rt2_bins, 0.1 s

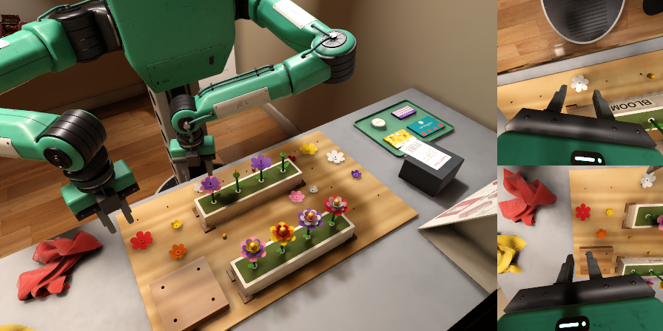R 549 -320 204, 0 0 -100, -15 99 0, 25. L 381 -104 67, -1 0 -100, 39 92 0, 52. Base. Camera 1005 -261 709, -64 32 -70, 49 87 -5

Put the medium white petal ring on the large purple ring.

0 128 128 128 128 128 128 197 128 127 122 128 128 128 135 128 128 128
